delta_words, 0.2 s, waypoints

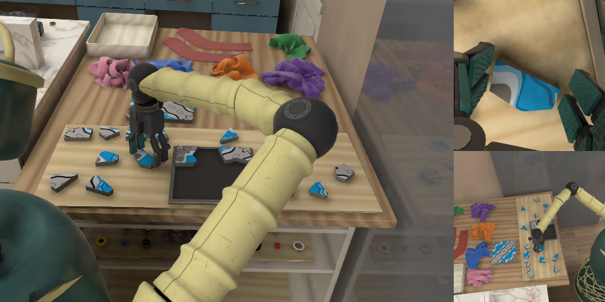R -172 760 972, 0 100 -1, 81 0 -59, 79. Base. Camera 1615, 4 60 80, 100 -6 0

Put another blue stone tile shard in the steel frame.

R right 0 tipaway 0 close 21 B500500500
